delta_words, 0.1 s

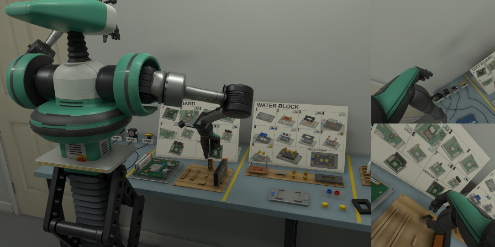R 68 647 1395, 0 100 -1, 36 1 93, 22, tips 15 28 125, 23 65 125, 6 66 125, -10 40 66, -22 39 59. L -360 134 1641, 0 100 0, -33 0 -94, 96, tips 15 12 123, 21 -106 124, 4 -106 125, -13 -107 122, -28 -104 102. Base. Camera 735, -2 33 94, 100 5 0

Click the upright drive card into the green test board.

R right 11 near 1 tipaway 1 open 1t500500500i500501500m500500500r500500499l501500499 L right 0 B500500500
